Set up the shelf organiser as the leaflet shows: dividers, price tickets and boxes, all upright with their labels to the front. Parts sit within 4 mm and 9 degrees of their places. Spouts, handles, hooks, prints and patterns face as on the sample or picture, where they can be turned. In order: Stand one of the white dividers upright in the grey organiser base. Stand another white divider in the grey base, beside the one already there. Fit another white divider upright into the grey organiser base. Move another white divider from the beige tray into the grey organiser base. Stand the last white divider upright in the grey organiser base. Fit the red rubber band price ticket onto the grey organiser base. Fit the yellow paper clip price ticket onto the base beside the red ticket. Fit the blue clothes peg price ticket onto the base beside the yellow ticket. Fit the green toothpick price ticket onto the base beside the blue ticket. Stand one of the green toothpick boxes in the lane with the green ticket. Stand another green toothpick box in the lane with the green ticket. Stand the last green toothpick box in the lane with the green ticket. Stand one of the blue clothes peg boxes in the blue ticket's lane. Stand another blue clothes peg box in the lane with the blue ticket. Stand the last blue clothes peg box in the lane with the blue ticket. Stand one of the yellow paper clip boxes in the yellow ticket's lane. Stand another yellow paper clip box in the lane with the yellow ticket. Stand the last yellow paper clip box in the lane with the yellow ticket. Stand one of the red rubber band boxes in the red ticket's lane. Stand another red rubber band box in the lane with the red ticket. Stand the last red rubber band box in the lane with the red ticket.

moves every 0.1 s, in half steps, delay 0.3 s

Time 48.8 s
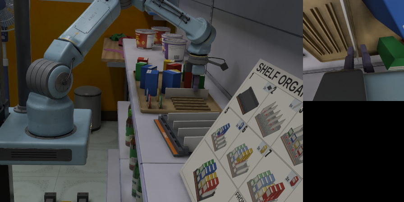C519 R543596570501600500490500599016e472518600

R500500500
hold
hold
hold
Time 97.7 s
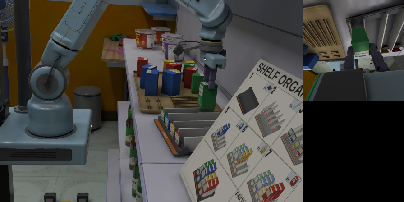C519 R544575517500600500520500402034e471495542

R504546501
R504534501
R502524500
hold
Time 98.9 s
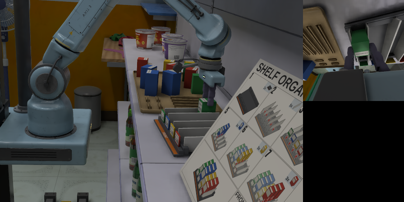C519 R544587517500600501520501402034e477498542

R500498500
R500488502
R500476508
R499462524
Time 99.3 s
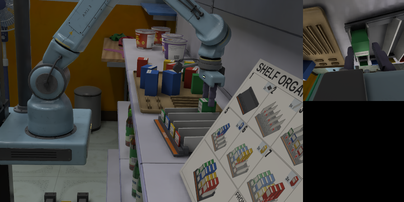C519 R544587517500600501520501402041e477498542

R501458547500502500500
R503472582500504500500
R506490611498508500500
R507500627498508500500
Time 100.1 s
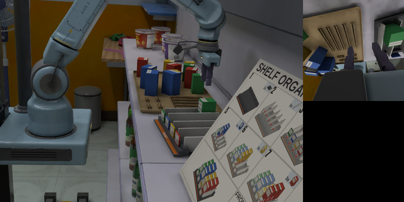C519 R545579545501600500514500401041e471495551

R506504631500508498500e505520562
R507502627500508500500e507524562
R506500617502508500500e510524557
R504500586502506500500e507518540
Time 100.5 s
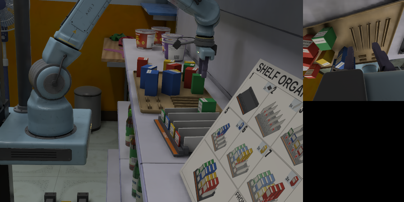C519 R547580574501600499508499400041e471498563

R503500551
R500502522
R501500506
hold
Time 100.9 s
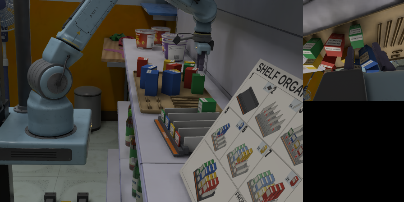C519 R548580596500600500503500400041e473503575

hold
R500516498
R501530496500502500500
R501538496
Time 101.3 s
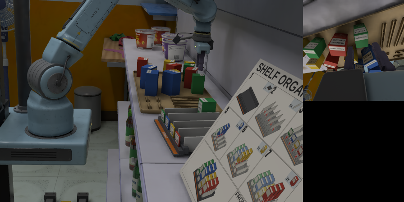C519 R548580597500600500503500400041e473503576

R499534494
R499520496
R500506498
hold
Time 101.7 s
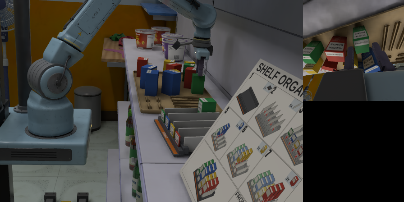C519 R548586597500600500502500400041e475505576

R500500500500500500492
hold
R500500500
hold
hold
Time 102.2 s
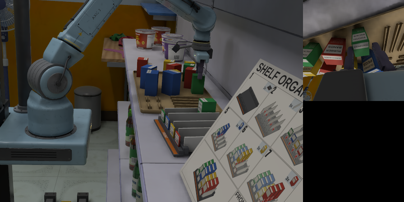C519 R548588596500600500502500400041e475505577

hold
R500484498
R499462496498504500500
R494434480500520498500
R487416463500538498500
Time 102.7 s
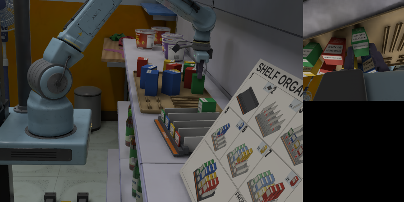C519 R548588596500600500502500400034e475505577

R477416437500560500500
R472432420500578502500
R472460409500588502500
R475484408500590500500
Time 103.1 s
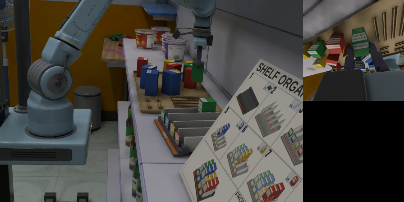C519 R546573590501600500482500402034e470500573

R477498406500592500500
R477500404500592500500
R481500405500592500500
R483500405500590500500e493496493
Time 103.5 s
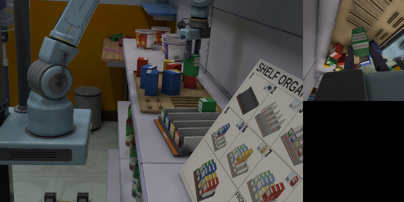C519 R540566571501600500426501433034e462494567

R486500404500590502500e501500496
R488500404500590502500
R491500405500590500500
R494500403498592500500
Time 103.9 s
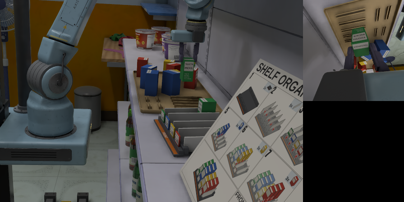C519 R536566550501600500400501496034e458492563

R496500404500590500500
R500500404500588500500
R501500407500586500500
R503500417500578500500
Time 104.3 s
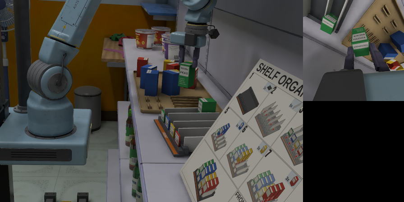C519 R534566529501600500420501560034e461493562

R502506437500558500500
R502510460498536500500
R501508482498516500500
hold
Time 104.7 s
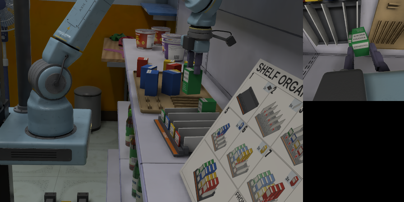C519 R534566510500600500469500595034e471497561

R500500500500500500500
hold
hold
R500512500
R500528500
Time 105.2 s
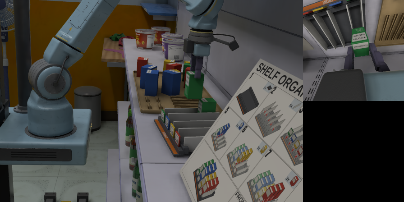C519 R535567506501600500480501598034e475500560

R500542500
R500550500
R500554500
R502554500
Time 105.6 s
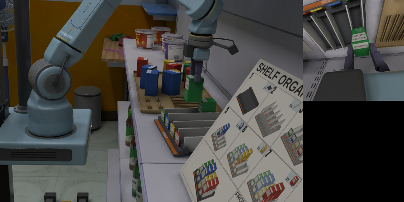C519 R535571506500600500480501598034e476500561

R502544500
R502534500
R502522500
R502516500
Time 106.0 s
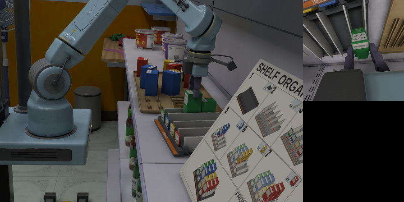C519 R535583507500600500480501598034e481504562

R500510500
hold
hold
hold
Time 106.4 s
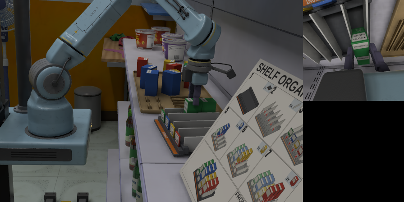C519 R535587506501600499480501598034e483506562

R500500500500500500507
hold
hold
hold
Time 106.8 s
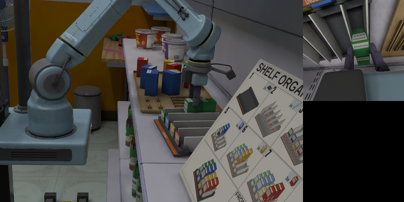C519 R535587506500600500480501598034e484506562

R500494498
R501486496
R503470496
R502454502500498500500
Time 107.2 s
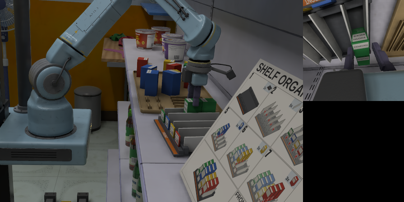C519 R535587506500600500480501598041e484506562

R502454521500486500500
R503470547500472500500
R506488578500456500500
R507498605500440500500
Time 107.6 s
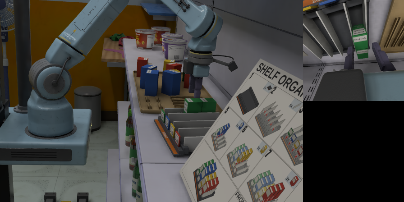C519 R536580507501600500478501598041e481504561

R508500622500430500500
R509500626500428500500
R509500626500428500500
R507500623500430500500
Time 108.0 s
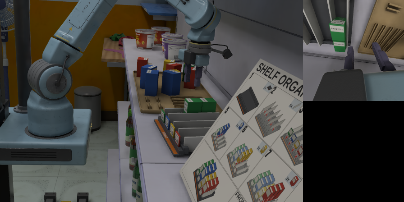C519 R537577525501600500444501583041e473499565

R509500626500430502500
R509500624500430500500
R509500624500428500500
R507500625500428500500e500512533
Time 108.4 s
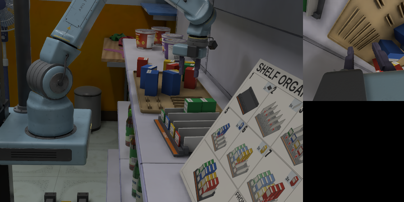C519 R539577553501600499409501542041e465497570

R507500623500430502500e506516536
R509502624502430500500e510520534
R509502624502428500500
R509500626500428500500
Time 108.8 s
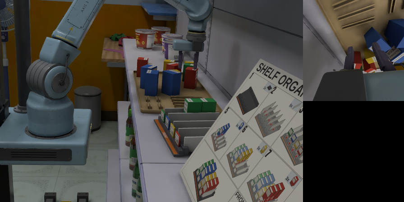C519 R540577580501600499401501490041e463498576

R509504624500428500500
R509514624502430500500
R510518622502432500500
R509514614500434500500
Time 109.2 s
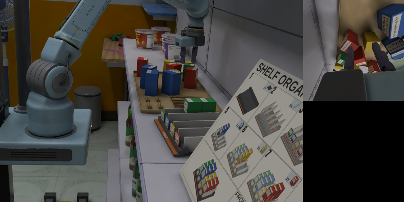C519 R542577607501600499420500440041e466503584

R507506595500444500500
R504502566500462500500
R502500535502480498500
hold
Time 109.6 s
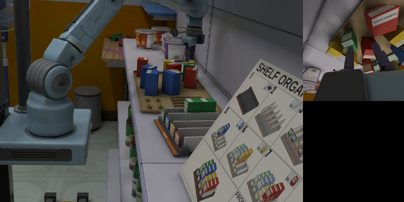C519 R544580633500600499460500408041e473513593

R500500502
R500500500500500500500
hold
hold
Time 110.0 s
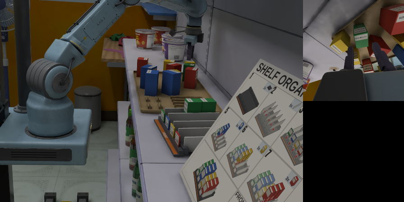C519 R544580639501600500472500404041e475518596

R500516498
R500530498
R501536496
R499532494
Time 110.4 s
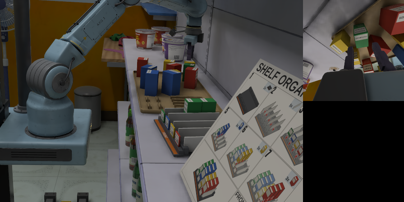C519 R544580639501600500473500404041e475518597

R499520496
hold
R500500500
R500500500500500500492
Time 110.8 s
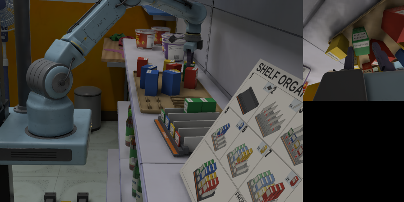C519 R544588638501600500472500404041e476518597

hold
hold
hold
hold
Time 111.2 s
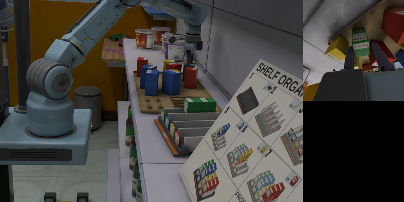C519 R544588638501600500472500404037e476519597

hold
R500482500
R500460500
R500432498
R499414496500504500500
R497410475500514500500
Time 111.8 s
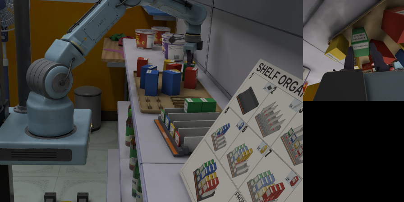C519 R544587638501600500472500404034e476518597

R494418448500528500500
R488446414500548502500
R482472389500564502500
R481490374500572500500
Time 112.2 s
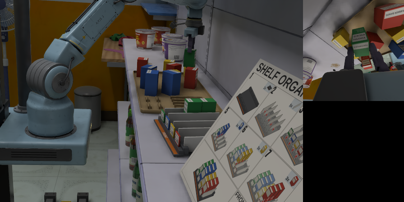C519 R544570636501600500468500405034e474514594

R481496374500572500500e453452457
R479500372500574500500
R479500372498572500500
R479500372498572502500
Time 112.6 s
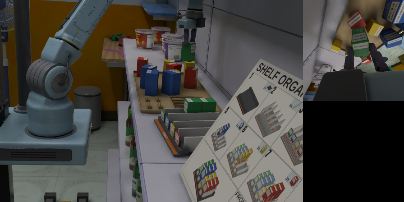C519 R541562614501600500431501427034e466502583

R481500374500574502500
R481498372500574500500
R481498372498572500500
R481500374500572500500
